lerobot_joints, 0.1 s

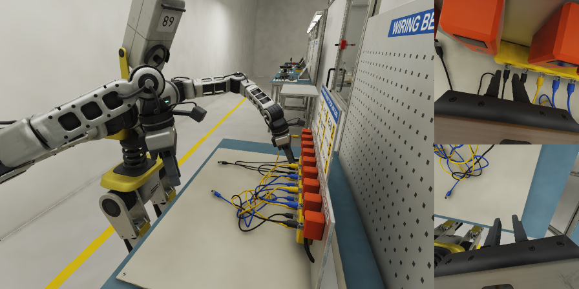R joints 100 88 -71 125 104 -102 14, 328 -348 262, 18 7 -98, 42 -91 1, 24. L joints 98 35 -112 88 -105 59 -120, 582 176 98, 42 0 -91, 0 -100 0, 24. Torso joints 443. Base. Camera 553 -764 530, -27 88 -38, 95 30 0
{"right_j1.pos": 99.8, "right_j2.pos": 88.0, "right_j3.pos": -71.4, "right_j4.pos": 124.6, "right_j5.pos": 104.0, "right_j6.pos": -102.2, "right_j7.pos": 14.4, "right_grip.pos": 22, "left_j1.pos": 98.3, "left_j2.pos": 34.8, "left_j3.pos": -112.1, "left_j4.pos": 87.8, "left_j5.pos": -104.6, "left_j6.pos": 58.7, "left_j7.pos": -120.2, "left_grip.pos": 22, "t1.pos": 442.7, "forward.pos": 0.0, "left.pos": 0.0, "turn_left.pos": 0.0}

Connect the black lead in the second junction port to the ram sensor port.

{"right_j1.pos": 99.8, "right_j2.pos": 88.0, "right_j3.pos": -71.4, "right_j4.pos": 124.7, "right_j5.pos": 104.0, "right_j6.pos": -102.2, "right_j7.pos": 14.4, "right_grip.pos": 22, "left_j1.pos": 103.3, "left_j2.pos": 37.5, "left_j3.pos": -109.6, "left_j4.pos": 89.0, "left_j5.pos": -100.1, "left_j6.pos": 63.6, "left_j7.pos": -123.8, "left_grip.pos": 22, "t1.pos": 442.6, "forward.pos": 0.3, "left.pos": 0.0, "turn_left.pos": 0.0}
